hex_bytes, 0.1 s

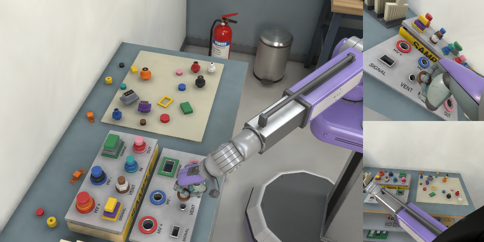R 34 1025 657, 7 100 -2, -96 8 29, 0, tips 17 38 104, 19 55 103, 6 33 76, -8 30 68, -17 31 61. Base. Camera 1086, 1 72 69, 100 -1 0

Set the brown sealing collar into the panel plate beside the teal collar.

84D7F38398037FF7EDFFA800800800800800800800800800800800800800800800800800800
